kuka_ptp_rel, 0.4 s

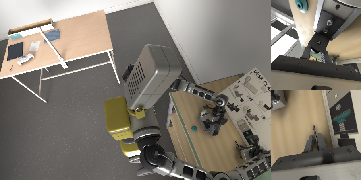R joints 70 33 -78 46 -77 76 -85, 571 -238 32, -2 44 -90, 100 3 0, 16. L joints 55 0 -56 64 -100 80 146, 450 -127 76, -24 -60 -76, 95 3 -32, 30. Torso joints 458. Base. Camera 42 -331 1106, 0 52 -86, 97 -20 -11

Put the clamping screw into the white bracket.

R: PTP_REL {A1 0.01, A2 0.18, A3 -0.02, A4 0.42, A5 -0.05, A6 -0.06, A7 0.24}
L: PTP_REL {A1 2.32, A2 -4.15, A3 2.26, A4 -12.68, A5 6.43, A6 5.23, A7 -3.06}
L: GRIP(44.3)
